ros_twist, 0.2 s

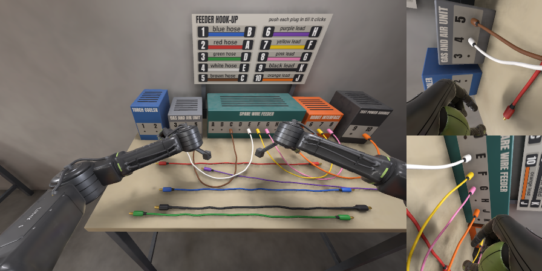R 565 -357 104, 4 -71 -71, 100 3 2, 14, tips 15 26 124, 15 67 125, 6 43 74, -10 40 66, -22 39 60. L 557 173 86, -1 71 -71, -100 -2 -1, 13, tips 15 -27 124, 15 -67 125, 6 -43 74, -10 -40 66, -21 -40 59. Base. Camera 110 0 515, 79 1 -62, 1 -100 0

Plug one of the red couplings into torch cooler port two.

right_twist: {linear: {x: -0.002, y: -0.003, z: -0.004}, angular: {x: 0.00, y: 0.03, z: -0.01}}
right_gripper: {position: 0.014}
right_thumb: {thumb_x: 0.000, thumb_y: 0.000, thumb_z: 0.000}
right_index: {index_x: 0.000, index_y: 0.000, index_z: 0.000}
right_middle: {middle_x: 0.000, middle_y: 0.000, middle_z: 0.000}
right_ring: {ring_x: 0.000, ring_y: 0.000, ring_z: 0.000}
right_little: {little_x: 0.000, little_y: 0.000, little_z: 0.000}
left_twist: {linear: {x: -0.002, y: 0.002, z: -0.003}, angular: {x: -0.01, y: -0.03, z: 0.05}}
left_gripper: {position: 0.013}
left_thumb: {thumb_x: 0.000, thumb_y: 0.000, thumb_z: 0.000}
left_index: {index_x: 0.000, index_y: 0.000, index_z: 0.000}
left_middle: {middle_x: 0.000, middle_y: 0.000, middle_z: 0.000}
left_ring: {ring_x: 0.000, ring_y: 0.000, ring_z: 0.000}
left_little: {little_x: 0.000, little_y: 0.000, little_z: 0.000}
cmd_vel: {linear: {x: 0.000, y: 0.000}, angular: {z: 0.00}}
